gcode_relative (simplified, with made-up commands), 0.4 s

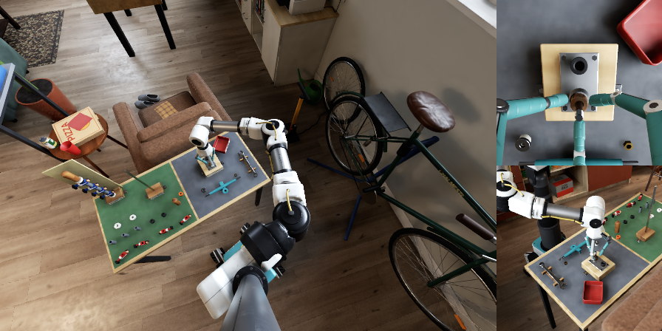R 586 -185 88, 0 0 -100, -61 -79 0, 31, tips 0 -24 198, 18 11 198, -18 11 198. Camera 37 -46 1166, 32 -26 -91, -63 -78 0

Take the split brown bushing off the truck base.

G91 G1 X0.2 Y0.1 Z-10.8 A0.0 B0.0 C0.0 S43.4
